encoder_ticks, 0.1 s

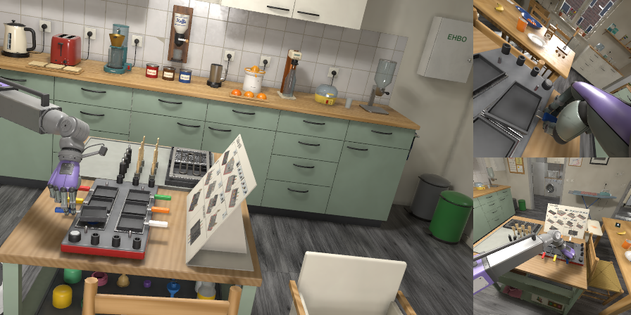R joints 50 90 201 -30 -68 61, 487 -635 927, 5 -1 -100, -25 -97 0, 10, tips 14 34 122, 25 57 122, 7 60 123, -8 29 64, -17 31 56. Torso joints 622. Base. Camera 460 -1836 1580, 36 87 -34, 93 -32 17
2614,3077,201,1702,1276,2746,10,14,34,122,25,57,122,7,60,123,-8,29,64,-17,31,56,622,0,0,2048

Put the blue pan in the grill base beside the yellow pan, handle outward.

2614,3077,201,1702,1277,2746,0,19,63,108,21,44,117,6,47,117,-8,29,63,-16,31,57,622,0,0,2048
